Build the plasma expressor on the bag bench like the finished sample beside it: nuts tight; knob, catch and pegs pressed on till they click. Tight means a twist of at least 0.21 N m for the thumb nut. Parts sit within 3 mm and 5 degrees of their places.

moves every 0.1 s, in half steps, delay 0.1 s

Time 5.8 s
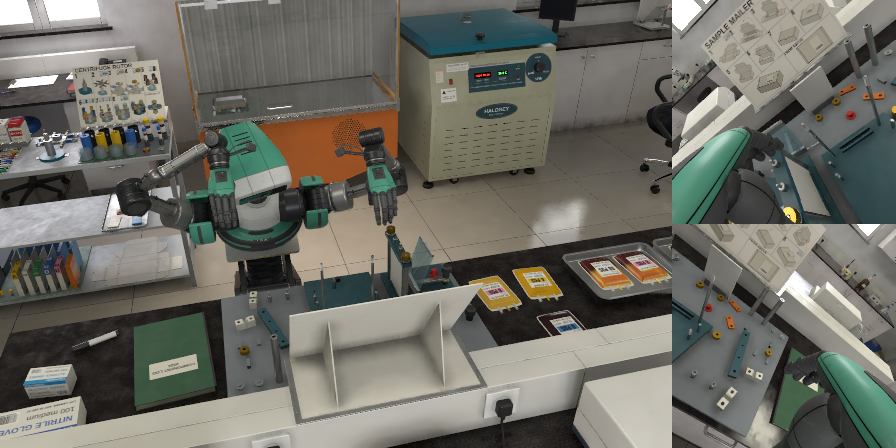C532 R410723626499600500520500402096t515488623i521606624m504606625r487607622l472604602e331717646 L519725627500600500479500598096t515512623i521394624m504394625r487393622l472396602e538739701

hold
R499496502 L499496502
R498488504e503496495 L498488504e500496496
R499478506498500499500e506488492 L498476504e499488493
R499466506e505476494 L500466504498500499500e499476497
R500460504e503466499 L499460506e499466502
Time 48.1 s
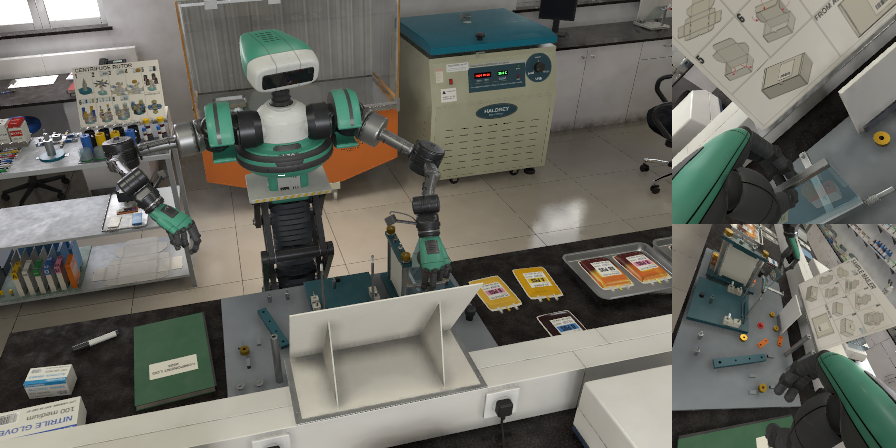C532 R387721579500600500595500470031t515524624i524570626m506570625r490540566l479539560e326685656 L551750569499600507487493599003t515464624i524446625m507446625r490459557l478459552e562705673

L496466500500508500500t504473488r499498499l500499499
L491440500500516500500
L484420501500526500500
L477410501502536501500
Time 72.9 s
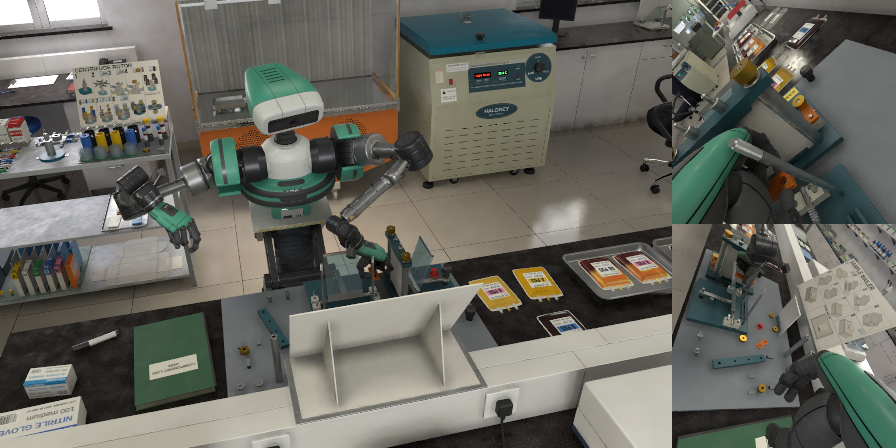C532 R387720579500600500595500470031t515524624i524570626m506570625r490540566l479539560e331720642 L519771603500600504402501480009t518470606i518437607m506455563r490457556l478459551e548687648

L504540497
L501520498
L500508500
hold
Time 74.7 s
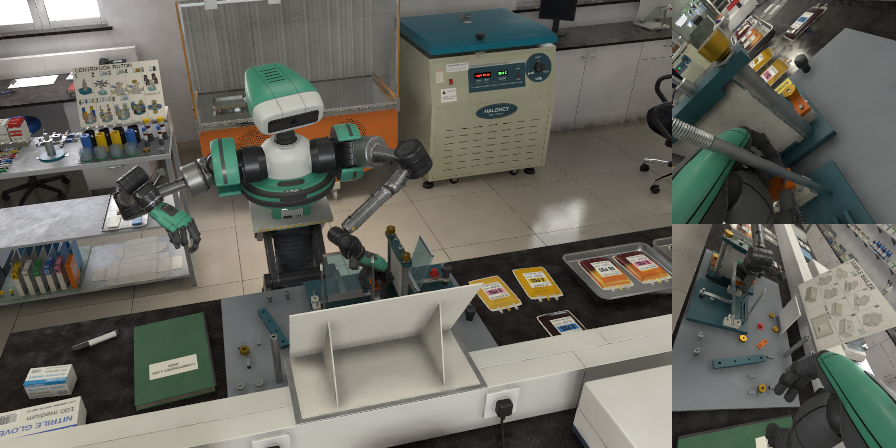C532 R387720579500600500595500470031t515524624i524570626m506570625r490540566l479539560e331720642 L519778602499600503402500479009t518470606i518437607m506455563r490457556l478459551e548692646

L500508500
L500508500
L500506500
hold
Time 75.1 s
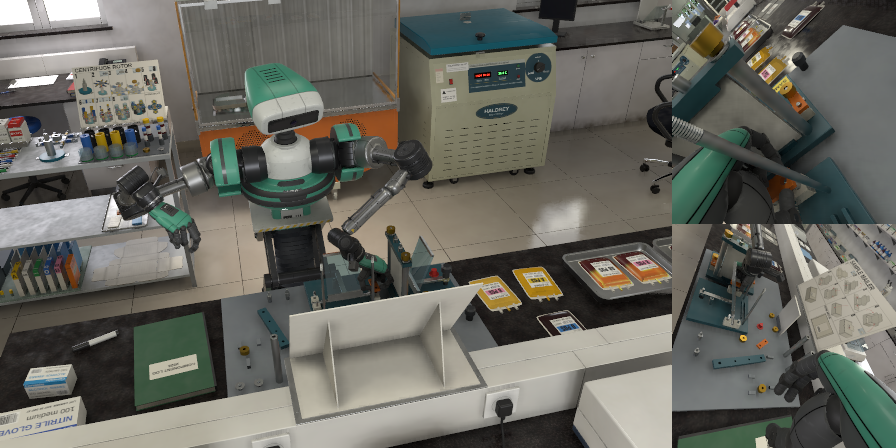C532 R387720579500600500595500470031t515524624i524570626m506570625r490540566l479539560e331720642 L519780602499600503402499479009t518470606i518437607m506455563r490457556l478459551e548693646

hold
hold
L500512500
L500522500
L500528500
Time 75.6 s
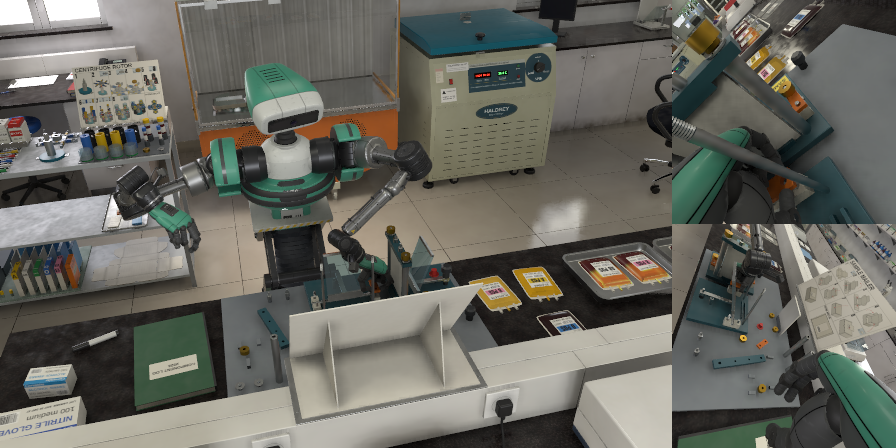C532 R387720579500600500595500470031t515524624i524570626m506570625r490540566l479539560e331720642 L519781602499600503402499479009t518470606i518437607m506455563r490457556l478459551e548694646

L500522500t500496498i500505498
L500514500t500499500i500502500
Lt500501500i500499500
Lt500502500
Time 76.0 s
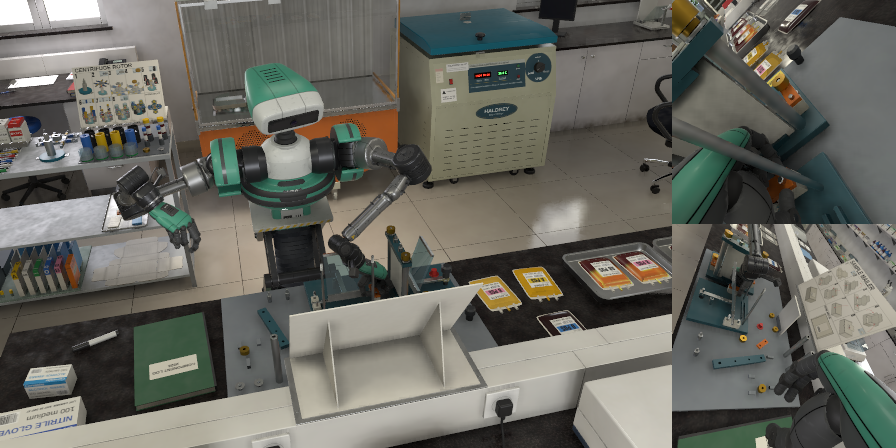C532 R387720579500600500595500470031t515524624i524570626m506570625r490540566l479539560e331720642 L519785602499600503402499479009t517470606i518436608m506455563r490457556l478459551e547696644

Lt500502500i500498500
Lt500503500i500498500
Lt500503500i500497500
Lm500501503r500501502l500501502
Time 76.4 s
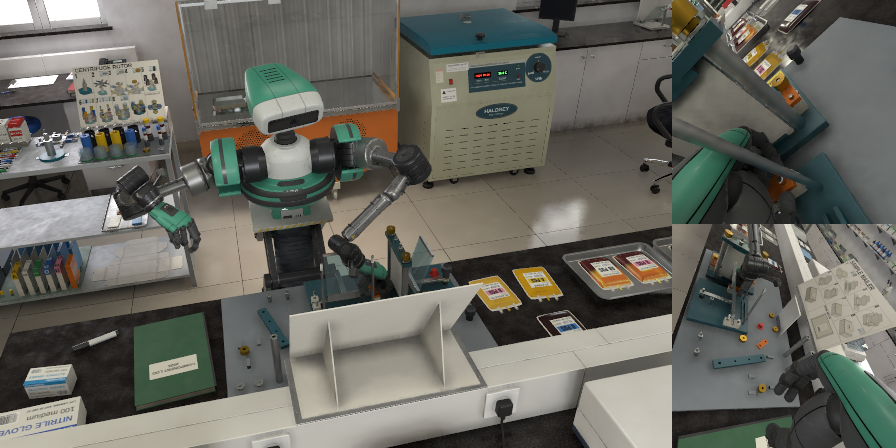C532 R387720579500600500595500470031t515524624i524570626m506570625r490540566l479539560e331720642 L519785602499600503402499479013t517473606i518434608m506455563r490457556l478459551e547696644

Lm500501506r501503503l500501504
Li499499500r500502506l500501503
Lm500500506r500501503l501501505
Lm500500506r500500502l501501504
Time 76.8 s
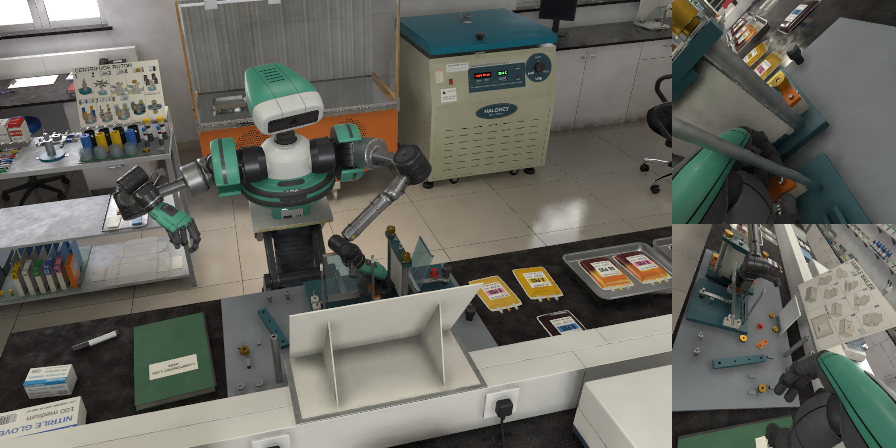C532 R387720579500600500595500470031t515524624i524570626m506570625r490540566l479539560e331720642 L519785602499600503402499479015t517474606i518432608m506456568r490460560l478460555e547696644

Lr500500502l501501504
Ll500500502
Lm500500501r500500502
Lr500500502l500500501
Rt501499500i500502500m500499500 Lr500500502
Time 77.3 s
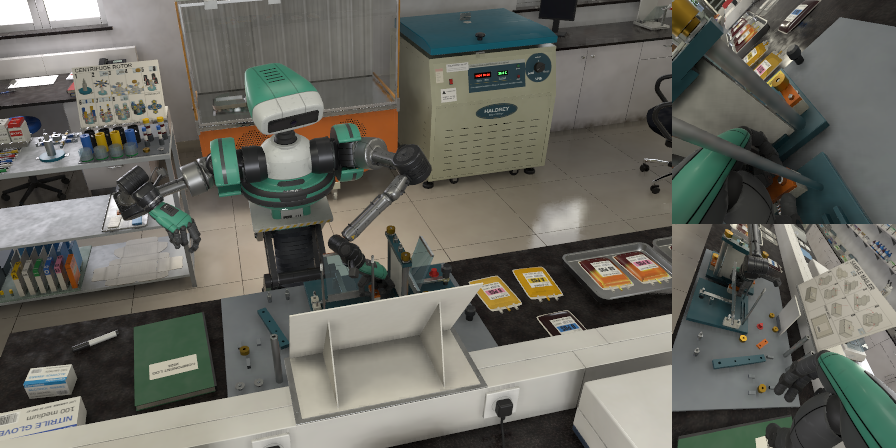C532 R387720579500600500595500470031t515524624i524570626m506570625r490540566l479539560e331720642 L519785602499600503402499479015t517474606i517431608m506456574r490460564l478461559e547696644

Rt500491502i498510502m499492496 Lr500500502
Rt500479501i496523501m499481479
Rt500470499i494530498m499475460 Lr500500501
Rt500473497i494525496m500484458
Rm500495474
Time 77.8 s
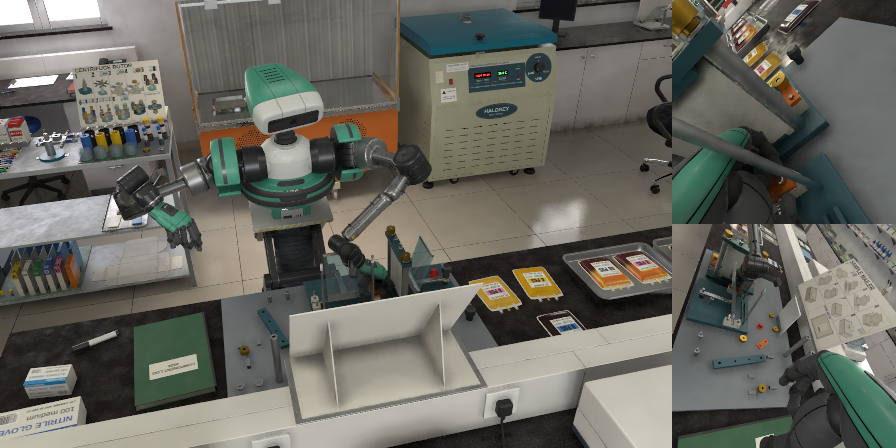C532 R387720579500600500595500470051t515505626i520592627m505550603r490540566l479539560e331720642 L519785602499600503402499479015t517474606i517431608m506456574r490460566l478461560e547696644

Ri497505498m501500489
Rm501499496
Ri499500500m501499497
R510508498500498500500t501510501i500497501 L499488502
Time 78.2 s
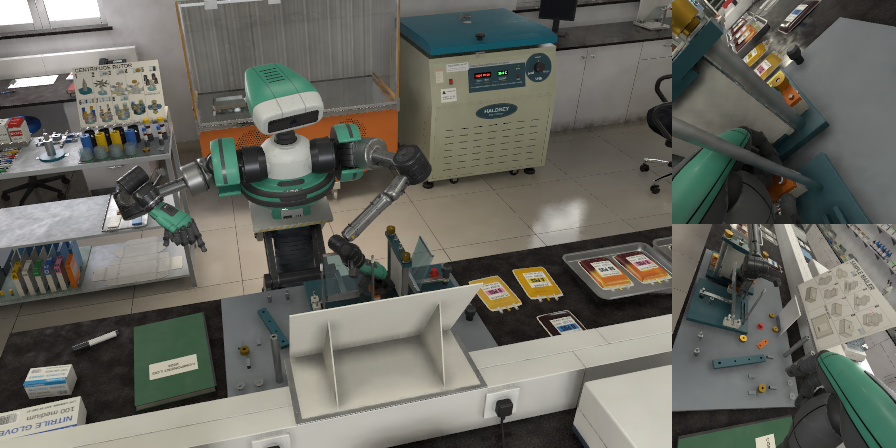C532 R387720579500600500595500470071t515488623i515604624m506544576r490540566l479539560e331720642 L519785602499600503402499479015t517474606i517431608m506456574r490460566l478461560e547696644

R531522493500494500500t501515501i500491501 L499466502
R553540489499486502500t500515498i500488501 L499442502500506500500
R571554485499478502500t500512493i500488497e516520477 L500428504500518500500e512456524
R582562482497470501500t500512485i500490491e545544453 L496416507500534500500
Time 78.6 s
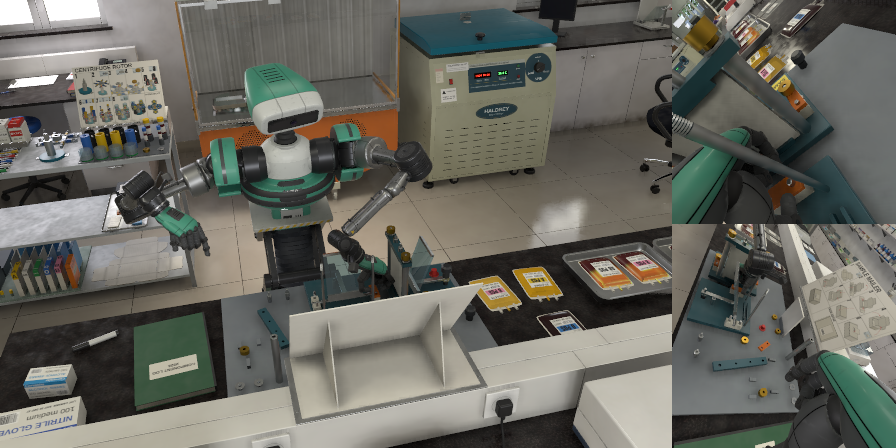C532 R392724578500600500597500474052t515502624i515595626m506543574r490540566l479539560e333722639 L518779603499600503402499481015t517474606i517431608m506456574r490460566l478461560e548694646

R587566480498464499500t501510485i501488483 L492402511500550500500
R593570481496460498500t501510489i501489485 L491396509498562499500
R593572481496458500500t500505495i501490491 L498404508498570499500
R593570481496454500500i500497497 L506416505500572500500
